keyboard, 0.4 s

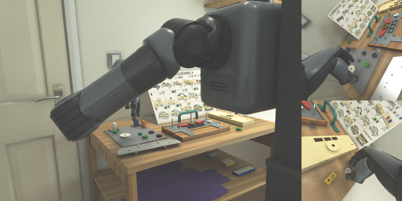R 501 322 1292, 1 100 0, -82 1 57, 32, tips 17 23 124, 26 71 125, 6 71 125, -13 40 67. L -76 231 945, 0 100 1, -4 1 -100, 45, tips 16 -16 124, 26 -77 125, 6 -78 125, -13 -40 66. Base. Camera 356, -1 18 98, 100 4 0

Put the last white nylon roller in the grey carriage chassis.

R> d2 f18 w3 e1 x1
